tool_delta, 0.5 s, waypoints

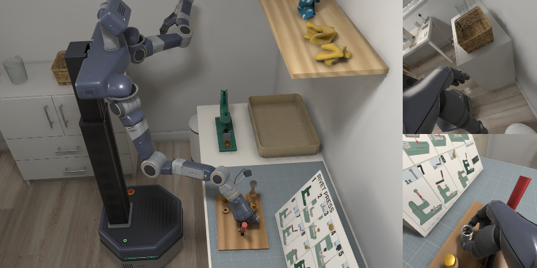R 180 1321 983, 52 85 10, 19 0 -98, 9, tips 15 30 124, 16 63 126, 6 44 66, -10 41 58, -21 40 54. L -212 1071 2180, 5 99 13, 97 -7 22, 96, tips 15 12 123, 21 -106 124, 4 -106 125, -13 -107 122, -28 -104 102. Base. Camera 1359, -2 65 76, 100 3 0

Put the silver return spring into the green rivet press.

R553465421479497500491t501510497i501489497m500501497r500500498l500501497 B500500500
